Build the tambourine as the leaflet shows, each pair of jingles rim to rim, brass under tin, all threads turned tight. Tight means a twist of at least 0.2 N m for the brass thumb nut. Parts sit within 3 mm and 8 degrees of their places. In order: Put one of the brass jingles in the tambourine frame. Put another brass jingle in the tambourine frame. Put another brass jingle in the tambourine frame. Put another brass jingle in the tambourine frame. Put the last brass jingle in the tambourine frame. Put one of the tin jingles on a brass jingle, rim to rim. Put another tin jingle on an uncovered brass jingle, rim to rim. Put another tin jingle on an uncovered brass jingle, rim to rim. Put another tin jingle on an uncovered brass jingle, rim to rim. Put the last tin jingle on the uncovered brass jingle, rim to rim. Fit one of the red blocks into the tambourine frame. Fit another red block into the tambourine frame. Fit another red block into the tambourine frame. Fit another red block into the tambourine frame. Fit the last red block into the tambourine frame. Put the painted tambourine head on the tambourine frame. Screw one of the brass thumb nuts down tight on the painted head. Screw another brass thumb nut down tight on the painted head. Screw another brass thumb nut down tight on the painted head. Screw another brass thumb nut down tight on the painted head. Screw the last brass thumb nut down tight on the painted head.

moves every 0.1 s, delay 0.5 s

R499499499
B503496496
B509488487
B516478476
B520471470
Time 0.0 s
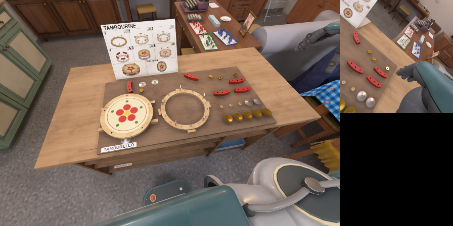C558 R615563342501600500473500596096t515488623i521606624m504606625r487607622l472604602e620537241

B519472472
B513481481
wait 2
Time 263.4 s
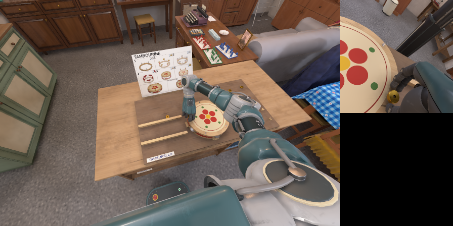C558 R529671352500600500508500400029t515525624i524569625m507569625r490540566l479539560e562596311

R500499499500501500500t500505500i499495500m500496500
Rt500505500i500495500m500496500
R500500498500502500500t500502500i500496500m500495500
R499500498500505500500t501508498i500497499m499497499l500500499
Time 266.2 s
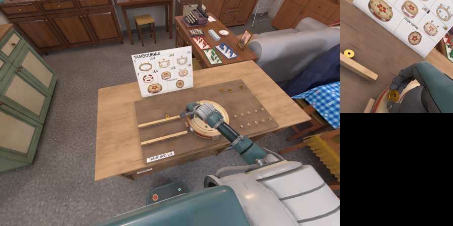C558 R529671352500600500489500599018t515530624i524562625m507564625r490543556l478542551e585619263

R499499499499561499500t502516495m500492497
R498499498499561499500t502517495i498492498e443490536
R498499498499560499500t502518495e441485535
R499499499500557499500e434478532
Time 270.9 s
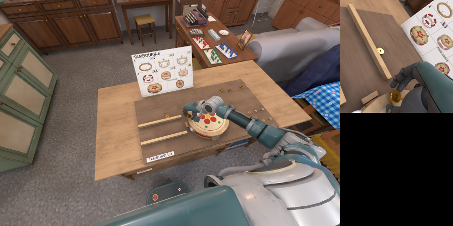C558 R529671351502600500417502556030t515524624i524569625m506569625r490540566l479539560e598598279

R499497501500439501500
R499498501500439500500
R500499500500439499500
R499499500500439499500
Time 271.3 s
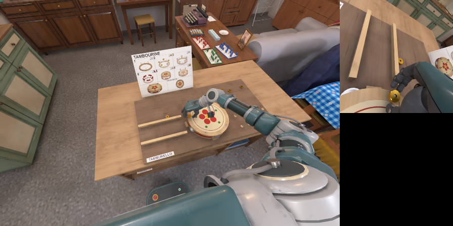C558 R529671351501600500400502496030t515524624i524569625m506569625r490540566l479539560e591599289

R499499500500440499500e460489529
R499498500500449499500
R501498500500461499500
R500499500500477499500
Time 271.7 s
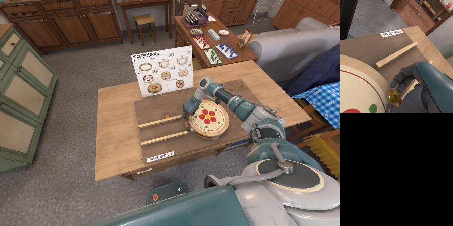C558 R529671351500600500436500423030t515524624i524569625m506569625r490540566l479539560e574599303

R500499499500490499500
hold
R500499499
hold
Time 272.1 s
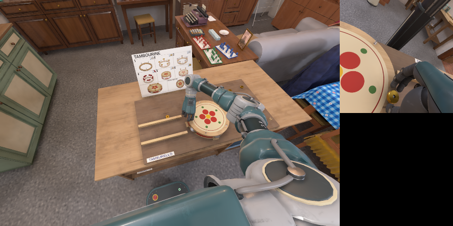C558 R529671351500600500496500400030t515524624i524569625m506569625r490540566l479539560e565596310

Rt500504500i500496500m500496500
R499499499
R499500499501501500500t500504500i499496500m500496500
R499500499t500501500i499496500m500496500
R499500499501503500500t501506498i499498499m500498499l500500499
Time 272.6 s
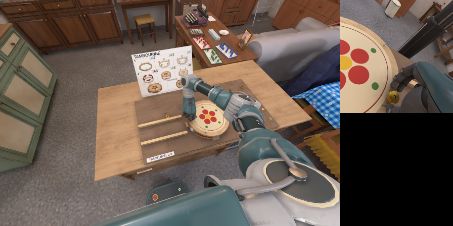C558 R529671352501600500510500400030t515524624i524569625m506569625r490540566l479539560e562595312

R499499499500506500500t502518495i499493498m500493497r500500497l500500498
R500499499500513500500t503529488i498487495m500488494l501500497
R500498498500524500500t504532486i498484494m499485493r500500497
R500497498500536500500t504531486i498484494m499484493r500500497l501501497
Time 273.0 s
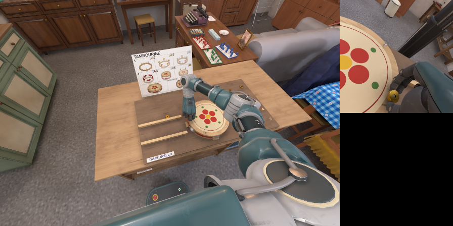C558 R529671352501600500509500400022t515528624i524565625m506565625r490540566l479539560e561595312

R499497498500548500500t503530487r500500497
R499497499501557500500t503527489i498486495m500485494r500500497l500500498
R499497498501561500500t502525490i498488496m500486494r500500497l500500498e543505469
R499497498501562500500t502522492i498490497m500488495l500500498
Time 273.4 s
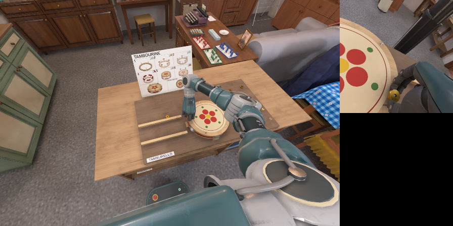C558 R529671352501600500497500400016t515532623i523562624m506564624r490540563l479539557e562596311

R499497498501562501500t502519493i498491497m500490496r500501498l500501498
R499497499501560501500t502517495i499492498m500491497
R500497499501555501500t502516495i499493498r499501498l500501499
R500498500501551500500t502515496r499501499l500501499e529489474
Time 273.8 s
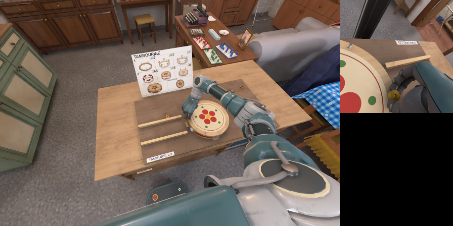C558 R529671352502600500435501424016t515532623i524561624m506563625r491540560l479540554e572599304

R500499499501548500500t502513496i499494498m499492496e521493477
R500498500501546500500t502512496r500502499l500501499e510509472
R500498499501544500500e498529463
R500499499501544500500t502513496e488537463
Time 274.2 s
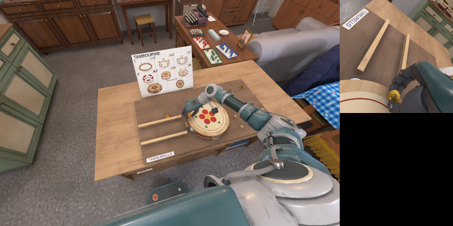C558 R529671352501600500400501497017t514531624i524562625m506564625r491541558l479541552e589599290

R500500498501545500500t502517495i498491497m500490496
R500499499501548499500t502519494i498490497m500489496
R499499499500554499500t502520493i498489496m500488495
R499498500500559499500t501519494
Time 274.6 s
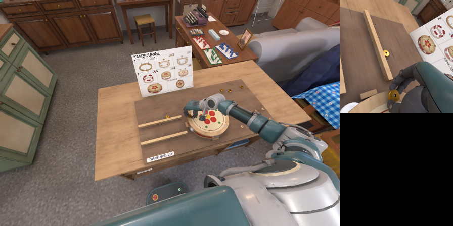C558 R529671352501600500423501564017t515531624i524562625m506564625r490543556l478542551e597602275

R499498500501562499500t501518494i498490497m499489496
R499498500501562498500
R499499500500562498500t501517495i498492498m500491497
R499499500500561499500t500516495e433512521
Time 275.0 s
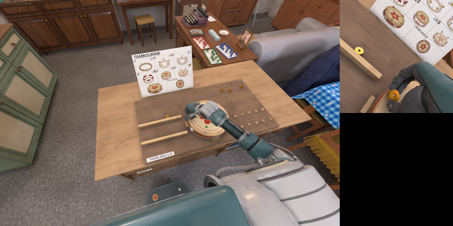C558 R529671352500600500470500595017t516531624i524562625m506564625r490543556l478542551e591614266

R499499499500561499500t500515496i499493498m500493497
R499499499500561499500t500513496i499494498m499494497e441495533
R499500498499561499500t501512496i499496498
R499500498500560499500t501511497m500494498
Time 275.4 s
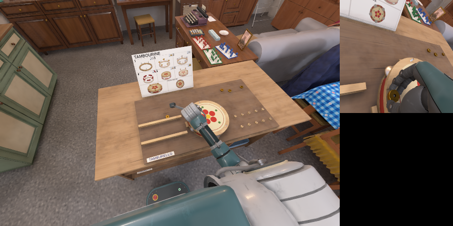C558 R529671352500600500551500586016t516531624i524562625m506563625r490543556l478542551e565631259

R499500498500559499500t501512497e441477535
R499500498500555499500t501517495i499493498m500492497e439471534
R499499498499545500500t502519494i499493498m500491496e451469531
R500499499499533500500e471474526
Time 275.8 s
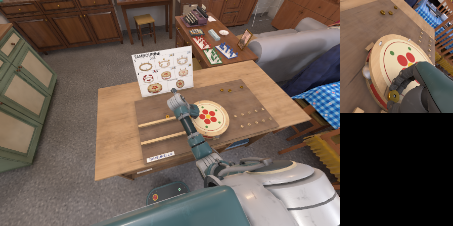C558 R529671352500600500598500519017t515530624i524561625m506563625r490543556l478542551e538633268

R501499500500518500500t502517495m499491496
Rt502516495
hold
hold
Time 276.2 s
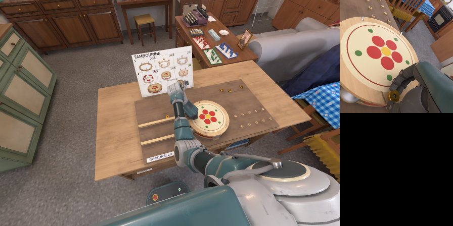C558 R529671351501600500583499444017t515530624i524562625m506563625r490543556l478542551e516625281

hold
R500499499t502515496m500492497
R499499498500499499500t501507498i500497499m500496498
R499499498500497500500t500499500i500501500m499500500
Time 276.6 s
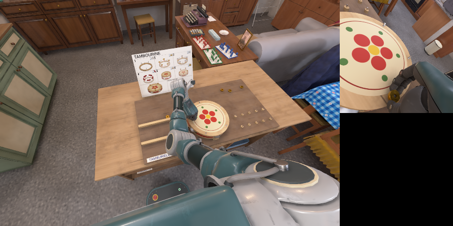C558 R529671351500600499568499427017t515531624i524562625m506563625r490543556l478542551e508618287

R499499498500493500500m500501500
R498499498500486500500t500499500i500502500m500502500e508509490
R498499498500475500500t500499500i500502500m500502500e521518482
R499499498500463500500t500497500i500503500m500503500e537525475
R499499498501452500500t500497500i500503500m500503500e554528471
R498500497500444500500t500497500r500499501l500499501e558525467
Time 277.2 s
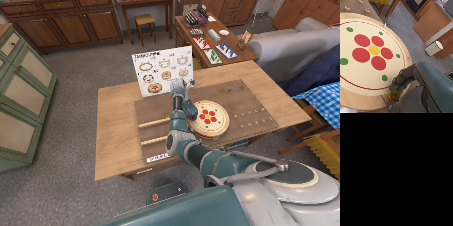C558 R529671351501600499569499428019t515529624i524562625m506564625r490543556l478542551e508619287

R499500497500440500500r500500503
R499499498500439500500i500501500m501501500r500499504l501498505e556513466
R500499499500439500500i500501500r500497504l501499503e567505472
R501499499500440501500r500498505l501499506
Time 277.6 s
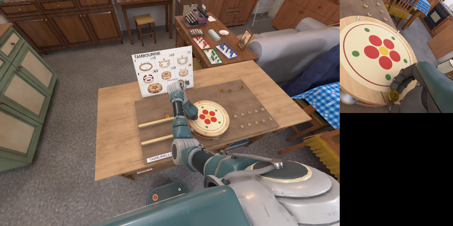C558 R529671351501600499588499453023t515527624i524565625m505566625r490543556l478542551e516625280

R502499500500440501500r500499505e575488483
R501498500501440501500r500501503l500499504
R501498501501439501500r500500502
R501497502500439501500
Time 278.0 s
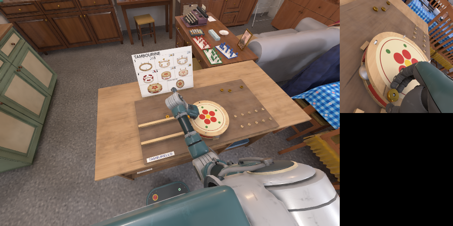C558 R529671351501600500595499530029t515525624i524568625m506569625r490542559l478541553e538634267

R501497502500441501500i500501500e567451521
R501496503500443502500
R501496503500447502500
R500496503500452502500
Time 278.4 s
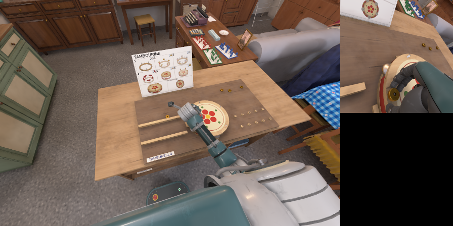C558 R529672351502600499542500591029t515525624i524569625m507569625r490540565l479539559e566630260

R500496502501456502500e515462534
R500496502501459502500e505472530
R501496503501460502500e495486526
R500497502500458501500
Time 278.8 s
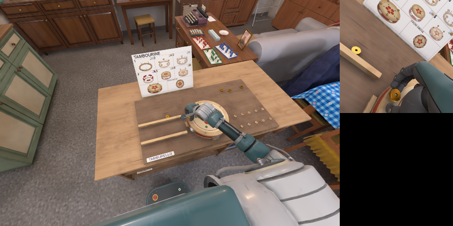C558 R528672351503600499461502592030t515525624i524569625m506569625r490540565l478539560e591613267

R499497502500450501500
R499497501500443501500
R499497501500439501500
R499498500500439500500
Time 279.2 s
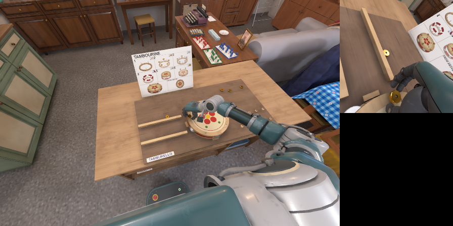C558 R528672351502600500414502551030t515525624i524570625m507569625r490540565l478539560e598598280

R499498500500439500500
R499499500500439499500
R500499500500439499500e456490533
R500499500500443499500
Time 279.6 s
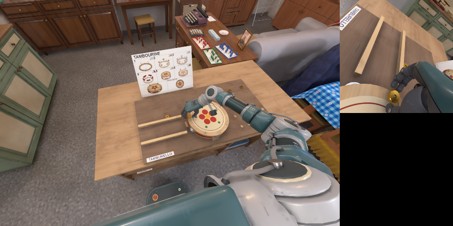C558 R529671351501600501403501477030t515525624i524570625m507569625r490540565l478539560e585600294

R500499501500453499500
R499499500500466498500
R500499500500482498500
hold
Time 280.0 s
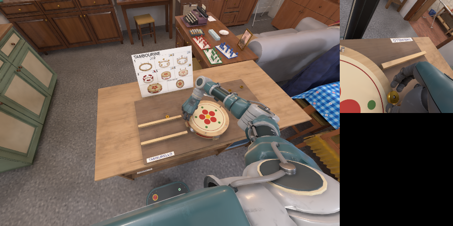C558 R529672351500600501452500412030t515525624i524570625m507569625r490540566l478539560e569598307

hold
hold
hold
hold
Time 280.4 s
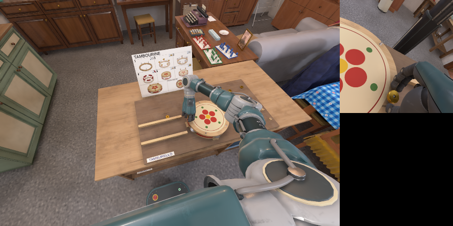C558 R529672351500600500509500400030t515525624i524570625m507569625r490540566l478539560e561596311

hold
R498499498501500500500
hold
hold
hold
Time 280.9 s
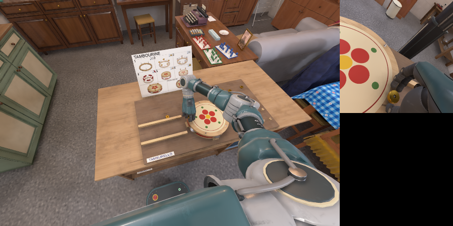C558 R529672351501600500511500401030t515525624i524570625m507569625r490540565l478539560e561596311

Rt500504500i500497500m500497500
R500499500500501500500t500505500i500496500m500496500
Ri500496500m500495500
R500499499500502500500t500499500i500496500m500495500
R500499498500505500500i500496500
R500499498500510500500t501513497i499496499m499495498r500500499l500500499
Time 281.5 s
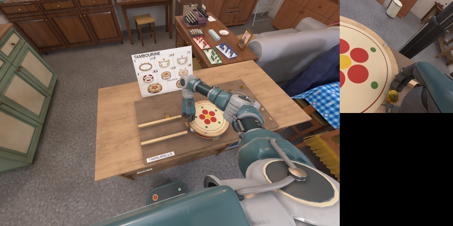C558 R529672351501600501511500401030t515525624i524570625m507569625r490540565l478539560e561596311

R500499499500520500500t503525492i498492497m499491495r500500497l501500497
R500499499501532500500t502521493m499492496
R499498498501546500500t502520493i499492497m500491496r500500497l501501497
R499498498501556500500m500490496r500500497l501501497e536505478
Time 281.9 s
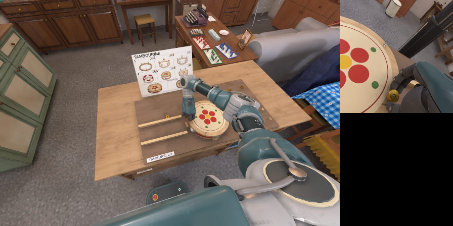C558 R529671351501600500510500400022t515528624i524565625m507564625r490540566l478539560e561596311

R499498498500562501500t502518494
R499497498500563501500t502521492m499489495r500500497l500500498
R498497499500563501500t502522492i498491497m499488495l500500498
R498497499501562500500t503524491i498489497m500487495r500501497l500500498
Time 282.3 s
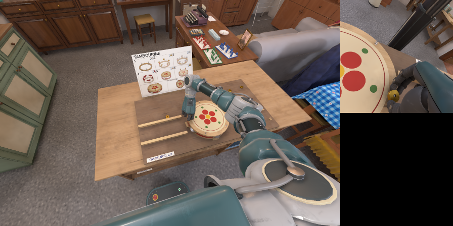C558 R529672351501600500484500401017t515531624i523563625m506563625r490540563l479539557e564597309

R498497499501559500500l500501498e538492465
R499497499501554500500t503523492i499490497
R500498499501550501500t502521493i499491497m499488495r499501499l500501499e521499470
R499499499501548501500t502519494i499492497m499490496l500501499e508518464
